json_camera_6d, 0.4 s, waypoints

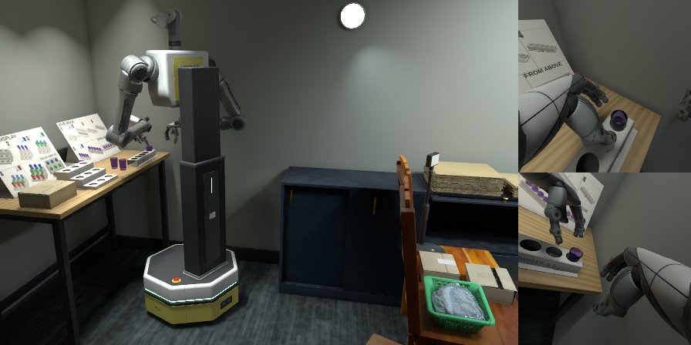R -585 -218 2707, -18 90 39, -78 -37 50, 53, tips 13 16 134, 26 85 135, 7 85 135, -11 44 71. L -751 -200 2662, 35 70 63, 71 24 -66, 63, tips 12 -12 134, 26 -91 136, 6 -92 135, -11 -43 68. Base. Camera 665, 1 -96 -28
{"right": {"position": [-0.585, -0.218, 2.707], "rotation": [-0.597, 0.219, -0.771, -0.782, -0.370, 0.501], "gripper": 0.053, "thumb": [0.013, 0.016, 0.134], "index": [0.026, 0.085, 0.135], "middle": [0.007, 0.085, 0.135], "ring": [-0.011, 0.044, 0.071]}, "left": {"position": [-0.751, -0.200, 2.662], "rotation": [0.610, -0.676, 0.413, 0.712, 0.240, -0.659], "gripper": 0.063, "thumb": [0.012, -0.012, 0.134], "index": [0.026, -0.091, 0.136], "middle": [0.006, -0.092, 0.135], "ring": [-0.011, -0.043, 0.068]}, "base": [0.000, 0.000, 0.000]}

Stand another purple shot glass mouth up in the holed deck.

{"right": {"position": [-0.585, -0.218, 2.707], "rotation": [-0.598, 0.221, -0.771, -0.783, -0.370, 0.501], "gripper": 0.053, "thumb": [0.013, 0.017, 0.134], "index": [0.026, 0.086, 0.135], "middle": [0.007, 0.085, 0.135], "ring": [-0.011, 0.044, 0.071]}, "left": {"position": [-0.816, -0.202, 2.535], "rotation": [0.669, -0.658, 0.346, 0.628, 0.250, -0.737], "gripper": 0.079, "thumb": [0.011, -0.003, 0.134], "index": [0.026, -0.099, 0.136], "middle": [0.006, -0.099, 0.135], "ring": [-0.011, -0.043, 0.070]}, "base": [0.000, 0.000, 0.000]}
